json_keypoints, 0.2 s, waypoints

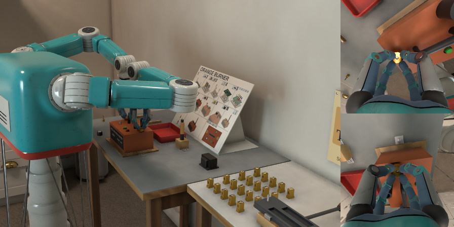R 352 -117 108, 1 0 -100, -45 89 0, 17, tips 0 -16 124, 15 0 123, 0 14 123, -14 0 123. L 376 29 108, 0 0 -100, 7 -100 0, 17, tips 0 16 124, 13 0 123, 0 -14 123, -14 0 123. Base. Camera -453 -1443 638, 55 78 -30, 81 -58 0
{"right": {"points": [350.9, -116.6, 228.2, 359.7, -133.3, 108.3, 343.3, -100.5, 108.2], "thumb": [0.0, -16.1, 124.0], "index": [14.5, 0.0, 123.3], "middle": [0.0, 14.0, 123.3], "ring": [-14.2, 0.0, 123.4]}, "left": {"points": [376.1, 29.3, 228.0, 377.4, 10.7, 108.1, 374.9, 47.3, 108.0], "thumb": [0.0, 16.3, 124.0], "index": [13.5, 0.0, 123.2], "middle": [0.0, -13.8, 123.2], "ring": [-13.6, 0.0, 123.2]}, "base": [0.0, 0.0, 0.000]}

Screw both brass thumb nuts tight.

{"right": {"points": [351.3, -116.8, 232.1, 371.4, -145.6, 112.2, 332.3, -88.2, 112.0], "thumb": [0.0, -28.9, 123.2], "index": [30.0, 0.0, 123.3], "middle": [0.0, 31.4, 123.3], "ring": [-30.2, 0.0, 123.0]}, "left": {"points": [377.3, 29.3, 231.2, 384.5, -5.0, 111.2, 369.1, 63.6, 111.3], "thumb": [0.0, 29.5, 123.7], "index": [31.7, 0.0, 123.9], "middle": [0.0, -31.4, 123.8], "ring": [-30.2, 0.0, 123.8]}}
